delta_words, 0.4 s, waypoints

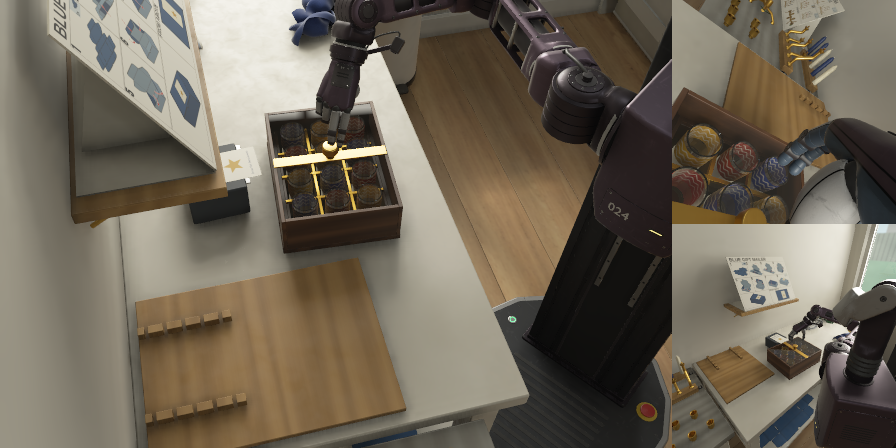R 11 923 935, -10 100 -1, -23 -3 -97, 62, tips 13 2 105, 19 77 105, 5 77 105, -9 34 55, -18 33 50. Base. Camera 1102, 0 79 61, 100 0 0

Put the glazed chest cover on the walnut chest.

R right 21 up 29 near 6 tipaway 0 open 1t499500500i500500500m500501500r500500500l500500500 B500500500
